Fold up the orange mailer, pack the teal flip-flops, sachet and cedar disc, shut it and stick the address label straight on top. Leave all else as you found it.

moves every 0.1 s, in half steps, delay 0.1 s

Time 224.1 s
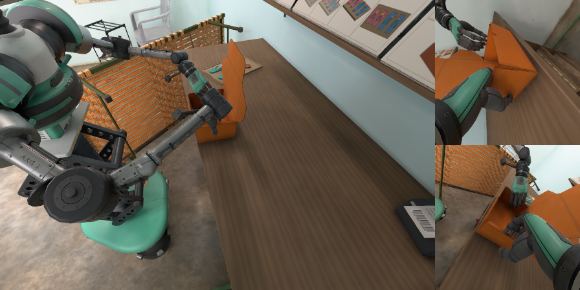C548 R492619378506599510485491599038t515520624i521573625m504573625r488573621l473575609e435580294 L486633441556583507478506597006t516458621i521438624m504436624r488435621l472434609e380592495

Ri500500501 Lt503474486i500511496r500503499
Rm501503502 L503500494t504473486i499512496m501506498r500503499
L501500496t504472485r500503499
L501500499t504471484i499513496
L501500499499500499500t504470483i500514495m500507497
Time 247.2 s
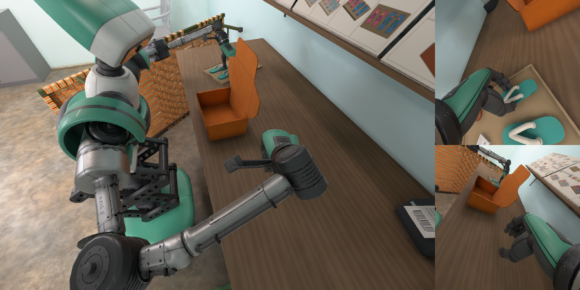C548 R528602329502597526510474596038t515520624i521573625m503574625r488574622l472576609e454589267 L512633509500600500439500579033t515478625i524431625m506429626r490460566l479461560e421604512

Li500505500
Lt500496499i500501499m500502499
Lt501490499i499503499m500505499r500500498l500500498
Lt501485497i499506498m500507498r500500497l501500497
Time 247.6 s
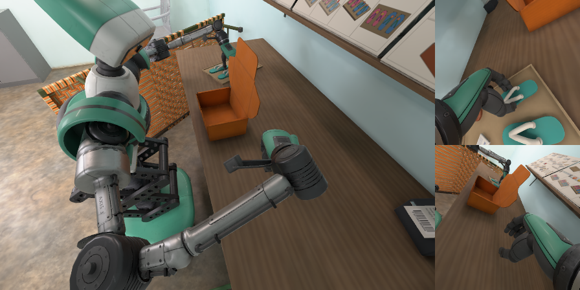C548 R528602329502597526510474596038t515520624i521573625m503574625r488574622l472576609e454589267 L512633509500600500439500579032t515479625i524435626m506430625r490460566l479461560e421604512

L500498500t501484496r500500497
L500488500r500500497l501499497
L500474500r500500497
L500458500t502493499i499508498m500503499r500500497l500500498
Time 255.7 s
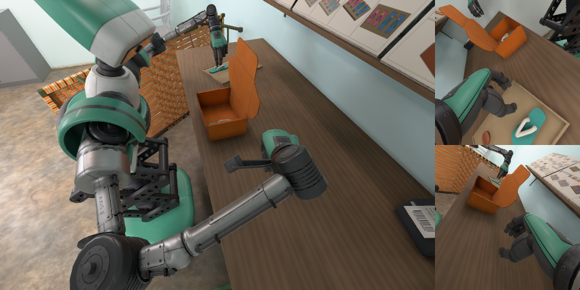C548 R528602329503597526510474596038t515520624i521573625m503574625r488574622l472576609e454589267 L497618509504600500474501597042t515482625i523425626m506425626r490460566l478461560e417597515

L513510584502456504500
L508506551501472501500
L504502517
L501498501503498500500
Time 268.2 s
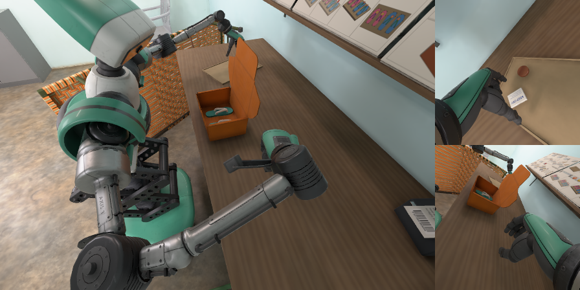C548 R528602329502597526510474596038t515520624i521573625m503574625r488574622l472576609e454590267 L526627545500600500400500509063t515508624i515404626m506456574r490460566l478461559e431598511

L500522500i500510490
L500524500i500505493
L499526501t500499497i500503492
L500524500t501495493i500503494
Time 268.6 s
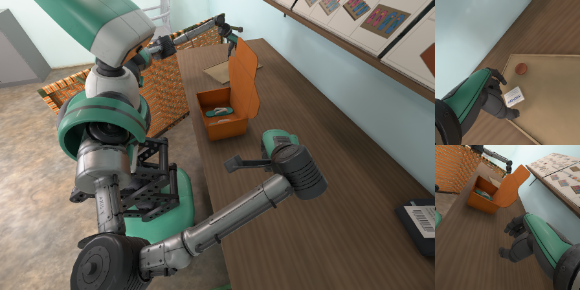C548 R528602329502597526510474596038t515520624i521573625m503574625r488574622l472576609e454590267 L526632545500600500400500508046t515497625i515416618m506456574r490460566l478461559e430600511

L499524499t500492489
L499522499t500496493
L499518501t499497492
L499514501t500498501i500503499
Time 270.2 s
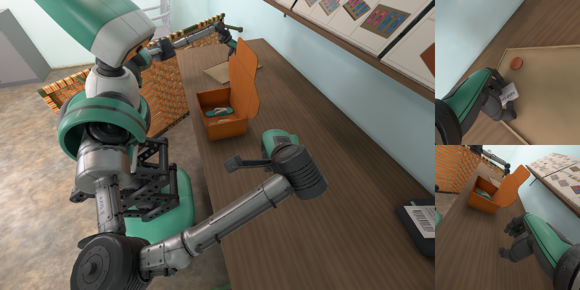C548 R528602329503597526510474596038t515520624i521573625m503574625r488574622l472576609e454590267 L526640545500600500400500508023t517479606i517427608m506456574r490460566l479461559e429603510

Lt500501499i500501499
Lt500498499i501503499m500500497r500500497l500500498
hold
Lt500496499i500503499m500500497r500500497l500500497
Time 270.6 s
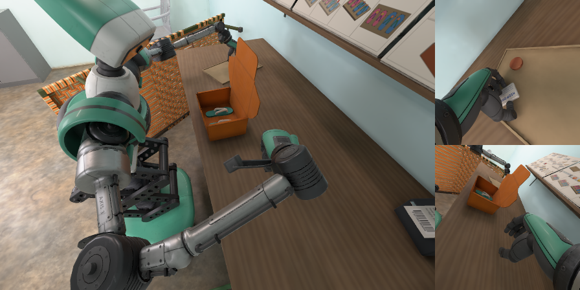C548 R528602329502597526510474596038t515520624i521573625m503574625r488574622l472576609e454590267 L526640545500600500400500508022t517479606i517429607m506456573r490460565l479460558e429603510

Lt500496499i500504499m500500497r500500497
Lm500500497r500500497l500500498
Lm500500497r500500497l500500498
Lm500500497r500500497l500499498
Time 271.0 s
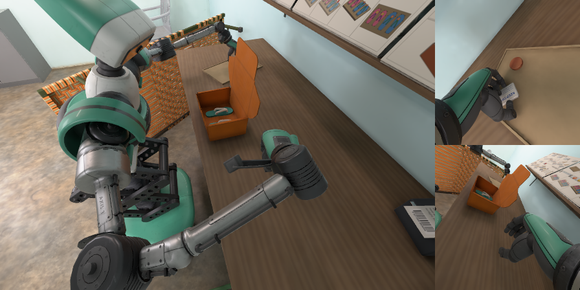C548 R528602329502597526510474596038t515520624i521573625m503574625r488574622l472576609e454590267 L526640545500600500400500508021t516478606i517429607m506456569r490460561l479460555e429603510

L500498500
L500492500m500500497r500499498l500499498
L500484500
L500480500
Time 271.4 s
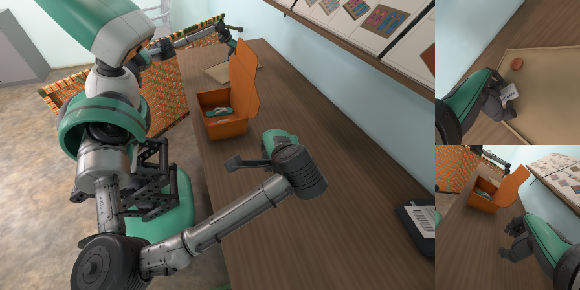C548 R528602329502597526510474596038t515520624i521573625m503574625r488574622l472576609e454590267 L526639545500600500400500508021t517478606i517429607m506456565r490460558l478459553e429603510

L500478500r499498499
L500472500
L497464497
L492452488
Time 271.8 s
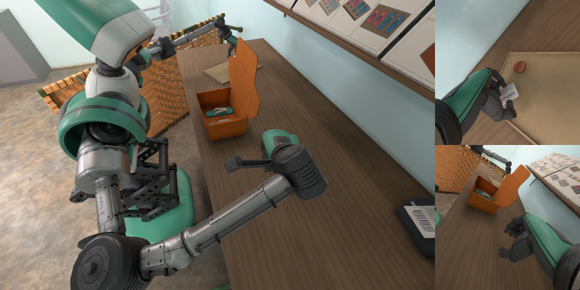C548 R528602329502597526510474596038t515520624i521573625m503574625r488574622l472576609e454590267 L526633545500600500400500508021t517478606i517429607m506456564r490458557l478459552e430601511

L488448481
L491466484
L495488493
hold
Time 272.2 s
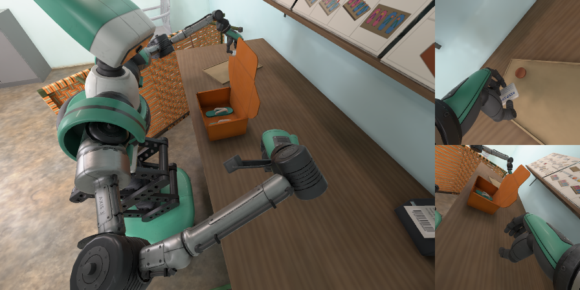C548 R528602329503597526510474596038t515520624i521573625m503574625r488574622l472576609e454590267 L524625542500600500400500508021t517478606i517429607m506456564r490458557l478459552e427599512

hold
hold
hold
L479494460500510500500e462492512
L459488420500520500500
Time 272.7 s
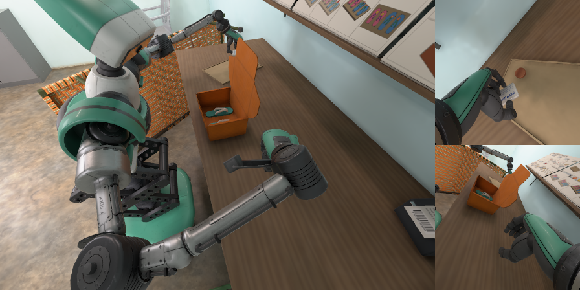C548 R528602329502597526510474596038t515520624i521573625m503574625r488574622l472576609e454590267 L524625542500600500400500508021t517478606i517429607m506456564r490458557l478459552e427599512

L447486404499524501500
L447488401497526503500
L448488402497526503500
L448486405497524503500
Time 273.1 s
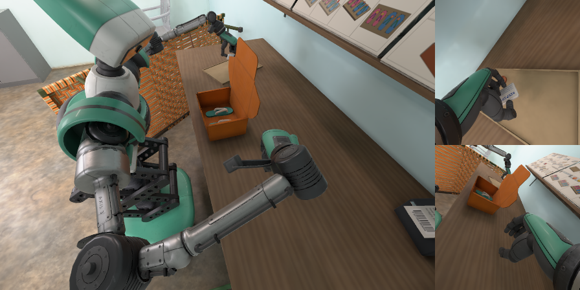C548 R528602329502597526510474596038t515520624i521573625m503574625r488574622l472576609e454589267 L514623523499600500403499524021t517478606i517429607m506456564r490458557l478459552e412595516

L448486405497524503500
L447486404497526503500
L448486402497528503500
L448486402497528503500
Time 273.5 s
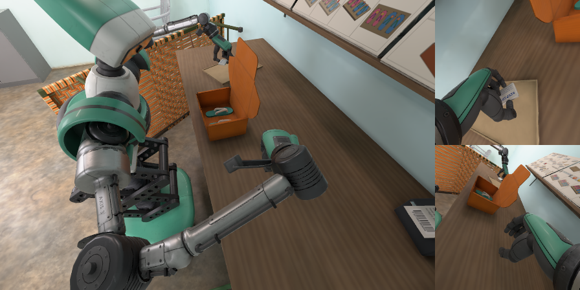C548 R528602329502597526510474596038t515520624i521573625m503574625r488574622l472576609e454589267 L503620502498600500409498542021t517478606i517429607m506456564r490458557l478459552e401588516

L452486401497528503500
L455486400499530501500
L461488397497532500500
L466488394497532500500
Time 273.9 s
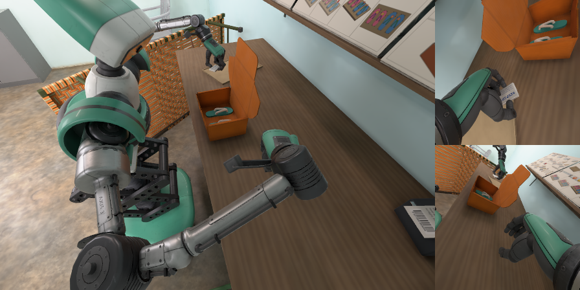C548 R528602329502597526510474596038t515520624i521573625m503574625r488574622l472576609e454589267 L492618481496600501420496560021t517478606i517429607m506456564r490458557l478459552e396582516

L473488392499532499500
L480490393499532499500
L488492390497534497500e578558497
L497494390497534497500e597560488
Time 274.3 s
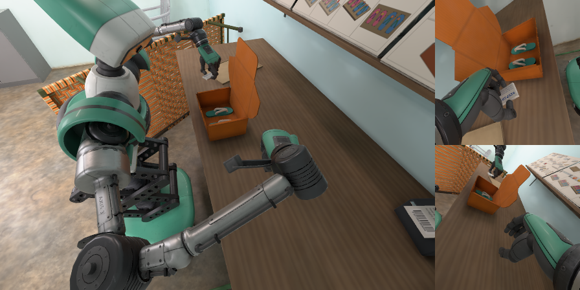C548 R528602329503597526510474596038t515520624i521573625m503574625r488574622l472576609e454589267 L486616458497600501436497577021t517478606i517429607m506456564r490458557l478459552e404589516

L504494391499532499500
L511498392499530499500
L517500391497526497500
L517508394497522497500
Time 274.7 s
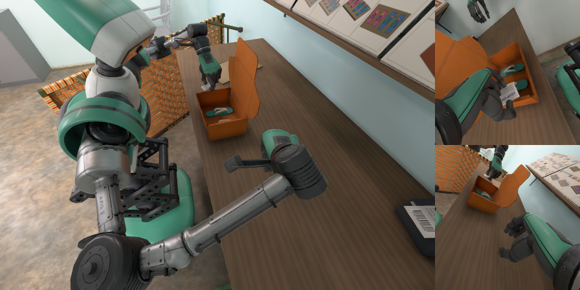C548 R528602329503597526510474596038t515520624i521573625m503574625r488574622l472576609e454590267 L487615435499600501457499590020t517478606i517429607m506456564r490458557l478459552e427602511

L516534407499518499500
L515560427499516499500
L511578461499512499500
L505584488499508499500
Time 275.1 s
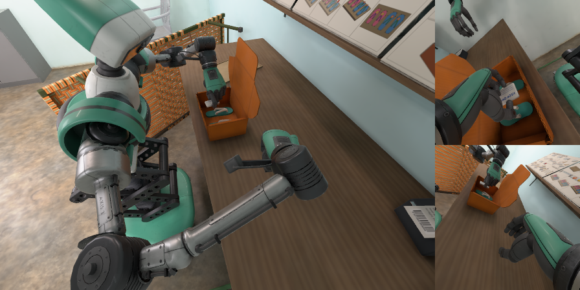C548 R528602329502597526510474596038t515520624i521573625m503574625r488574622l472576609e454590267 L490622414499600500471499596020t517478606i517429607m506456564r490458557l478459552e444610500

L501566501499506499500
L499542504
L500526503
L500518500
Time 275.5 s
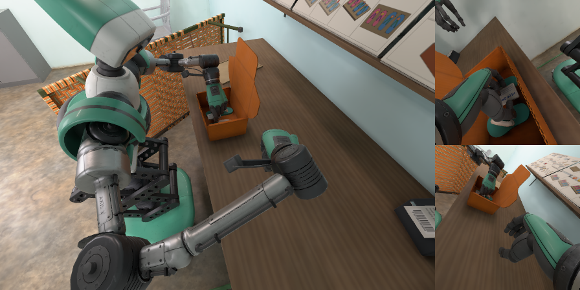C548 R528602329503597526510474596038t515520624i521573625m503574625r488574622l472576609e454590267 L491636413499600500476500597020t517478606i517429607m506456564r490458557l478459552e441616500

hold
L499502501
hold
hold
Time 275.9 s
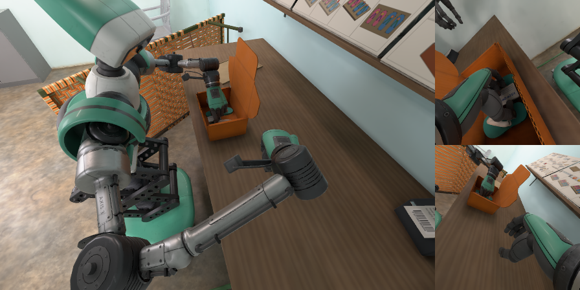C548 R528602329502597526510474596038t515520624i521573625m503574625r488574622l472576609e454590267 L491639413500600500476500597020t517478606i517429607m506456564r490458557l478459552e440616500

L500500500
L500502500t500499500i500501500
Lt500501500i500499500
Lt500502500
L500492500t500502500i500498500e503490503
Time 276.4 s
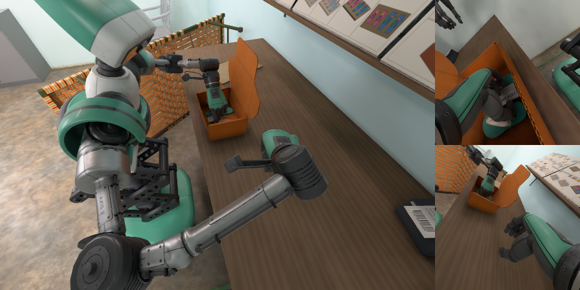C548 R528602329502597526510474596038t515520624i521573625m503574625r488574622l472576609e454590267 L491639413500600500475500597021t517478607i517428608m506456564r490458557l478459552e440617500

L500478500t500503500i500497500
L499446499500498500500t499506502i499494501m500500503r500500502l500500502
L496418502501494501500i499494502m500500506l500500503
L493408523501492501500i499496501m500500506r500502506l500501503
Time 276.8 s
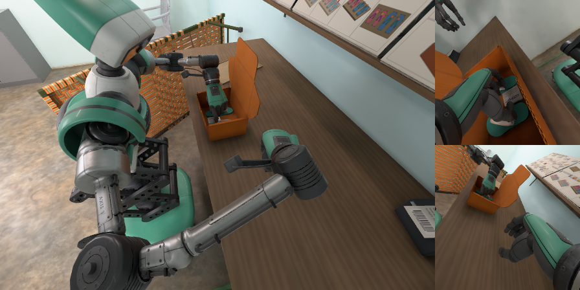C548 R528602329502597526510474596038t515520624i521573625m503574625r488574622l472576609e454589267 L491633413500600500475500597027t516482607i516425608m506456565r490458558l478459553e442614500

L487416550500490503500m500500506l500500503
L482442580502488504500r500500503l500500502
L477470600503486508500m500500503r500500502
L476486610503482511500r500500502l501500501
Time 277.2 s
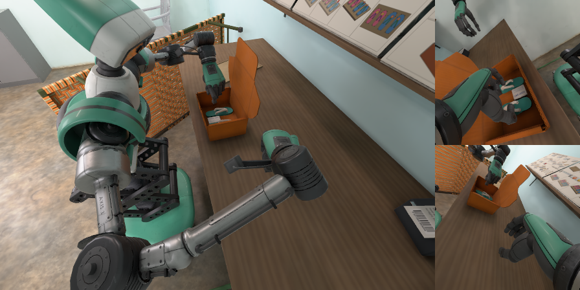C548 R528602329502597526510474596038t515520624i521573625m503574625r488574622l472576609e454589267 L488616423498600501468499595032t516485608i516421609m506456573r490459563l478459557e439606505

L479494610505478512500e406460542
L485500613506474514500r500500502l500500501e412456532
L493504615508472515500l500501501e423458523
L508506614506470514500
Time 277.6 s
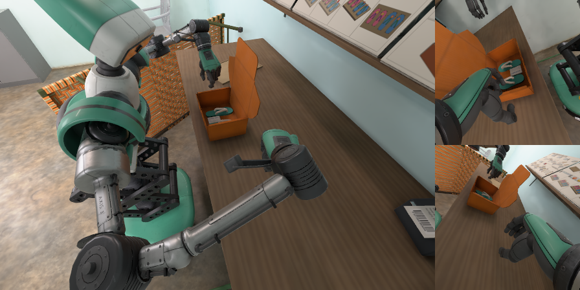C548 R528602329503596526510474596038t515520624i521573625m503574625r488574622l472576609e454589267 L484614447490599503453493588032t516485608i516421609m506456574r490459565l478459558e419598514

L520508612505470512500
L534512606506470508500l501500501
L546516601504470504500
L556518596504470501500l501501501
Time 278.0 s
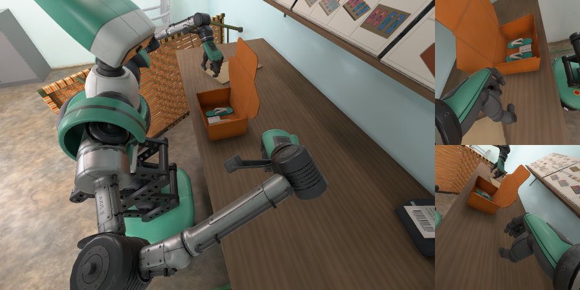C548 R528602329503597526510474596038t515520624i521573625m503574625r488574622l472576609e454589267 L488616471481598502435485575032t516485608i516421609m506456574r490460566l478460559e410593516

L564518590505470497500
L572518584504472493500
L576518579504474490500
L579518576505476488500
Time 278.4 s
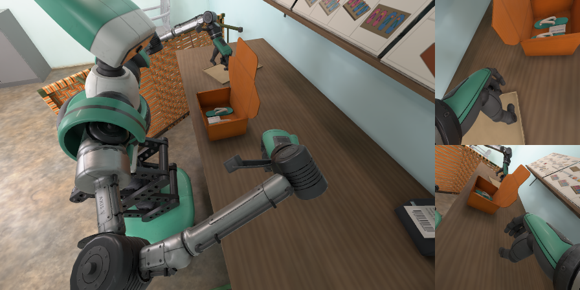C548 R528602329503597526510474596038t515520624i521573625m503574625r488574622l472576609e454589267 L501619491482598500420485558032t516485608i516421609m506456574r490460566l479461560e414596515

L580518575505476486500
L582518574505476486500e547510486
L583518575505476486500e552506484
L583518575505476486500
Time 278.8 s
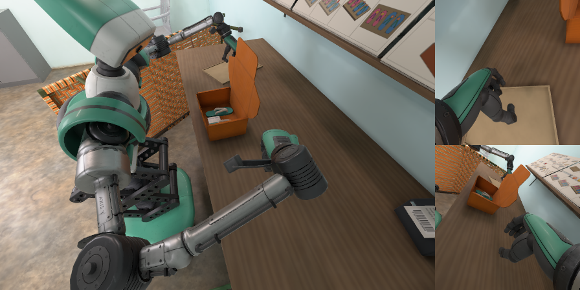C548 R528602329503597526510474596038t515520624i521573625m503574625r488574622l472576609e454589267 L518623507490599499410492543032t516485608i516421609m506456574r490460566l479461560e424600513

L580520575504476487500
L576518571504476490500
L566518562505480494500
L540510536504488496500
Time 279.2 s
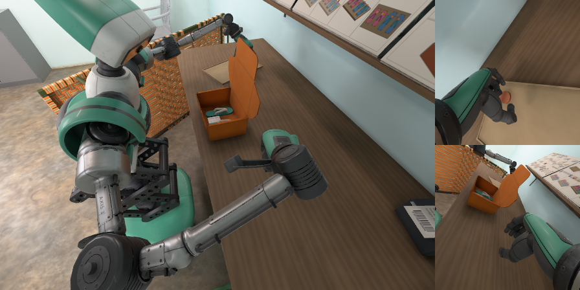C548 R528602329503597526510474596038t515520624i521573625m503574625r488574622l472576609e454590267 L536627524498600498403499526032t516485608i516421609m506456574r490460566l479461560e438600507

L516502512
hold
hold
hold
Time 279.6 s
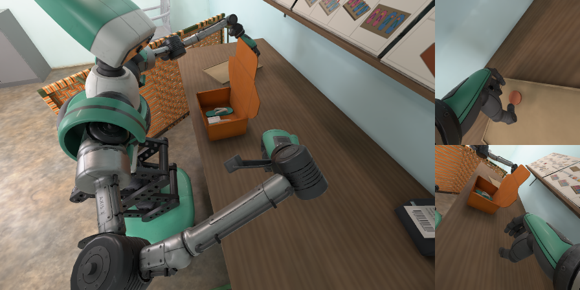C548 R528602329503597526510474596038t515520624i521573625m503574625r488574622l472576609e454590267 L541629529500600499402500520032t516485608i516421609m506456574r490460566l479461560e443599504

hold
hold
L503498500
hold
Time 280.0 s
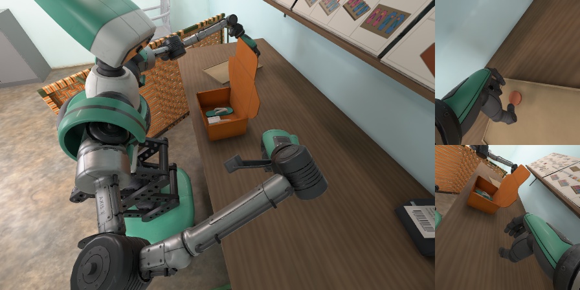C548 R528602329502597526510474596038t515520624i521573625m503574625r488574622l472576609e454590267 L541629529500600500402500520032t516485608i516421609m506456574r490460566l479461560e443599504

hold
hold
L501514501t500502503i500498503
L502530504
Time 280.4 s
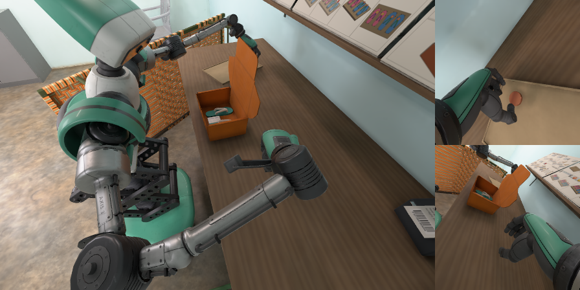C548 R528602329502597526510474596038t515520624i521573625m503574625r488574622l472576609e454590267 L541629529500600500402500520032t516486608i516421609m506456574r490460566l479461560e444599504

L502536504
L500532500
L500528497
L499520499
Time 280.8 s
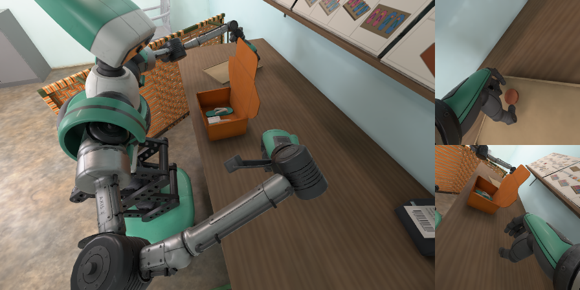C548 R528602329502597526510474596038t515520624i521573625m503574625r488574622l472576609e454590267 L542636529500600500402500520035t516487611i516419612m506456574r490460566l479461560e444601503

L500516500
L500510500
L500504500
hold
hold
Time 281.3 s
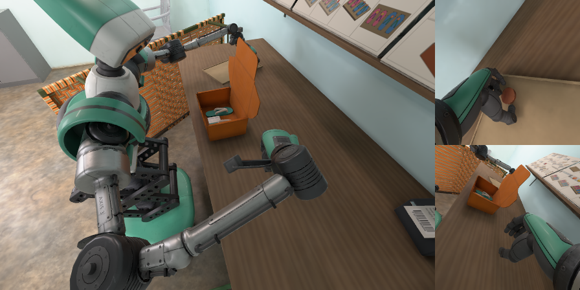C548 R528602329503597526510474596038t515520624i521573625m503574625r488574622l472576609e454590267 L542639529500600500402500520035t515487611i516419612m506456574r490460566l479461560e443603503

Lt501495496i501505496
hold
Li500504497
Lt500497498i500503499
Lt500495499i500505500
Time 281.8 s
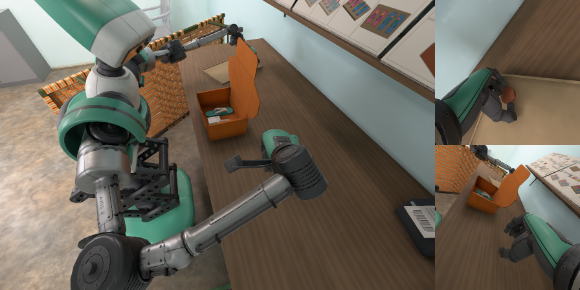C548 R528602329502597526510474596038t515520624i521573625m503574625r488574622l472576609e454590267 L542639529500600500402500520028t516483607i516424608m506456574r490460566l479461560e444603503

Li501505500
Li501505500
Lt501498500i501505500
Lt500501500i500501499r500500499
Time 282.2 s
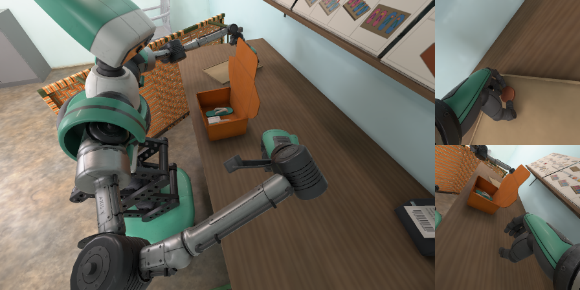C548 R528602329503597526510474596038t515520624i521573625m503574625r488574622l472576609e454590267 L542639529500600500402500520021t516479606i517429608m506456574r490460566l479461560e443603503

L497500500t500499499i500503498m500500497r500500497l500500498
Lt500498499
Lt500496499i500504499m500500497r500500497l501500497
Lm500500497r500500497
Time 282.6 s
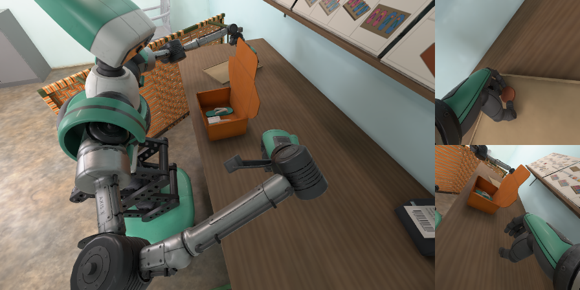C548 R528602329502597526510474596038t515520624i521573625m503574625r488574622l472576609e454590267 L542639529500600500402500520021t517479606i517430607m506456572r490460564l479461558e443603503

Lm500500497r500500497l501499497
L500498500i501505499m500500497r500500497
L500492500
L500486500m500500497r500499497l500499498
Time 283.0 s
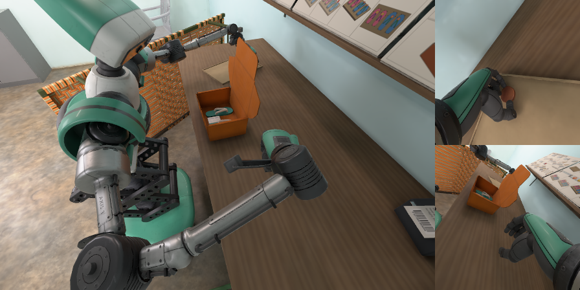C548 R528602329502597526510474596038t515520624i521573625m503574625r488574622l472576609e454590267 L541639529500600500402500520021t517478607i517429608m506456568r490460561l479460555e443603503

L500480500
L500478500
L500472500m500499498r500499499l500499499
L499464499
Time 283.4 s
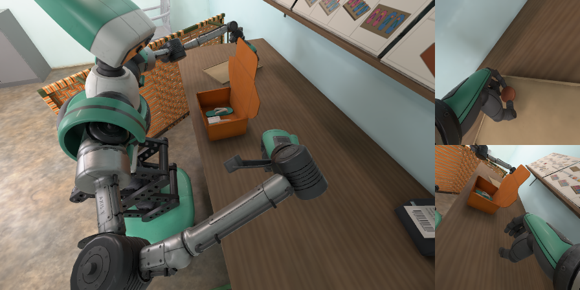C548 R528602329502597526510474596038t515520624i521573625m503574625r488574622l472576609e454590267 L542636529500600500402500520021t517478607i517429608m506456566r490459558l479459553e444602504

L491452492
L482448487
L485466489
L493488496
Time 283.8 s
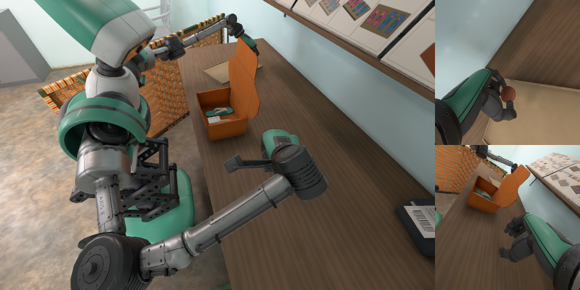C548 R528602329502597526510474596038t515520624i521573625m503574625r488574622l472576609e454590267 L540626528501600500402500520021t517478607i517429608m506455564r490458558l479458552e442599505

hold
L500500500
L495498493500502500500
L470494468500508503500e463502518
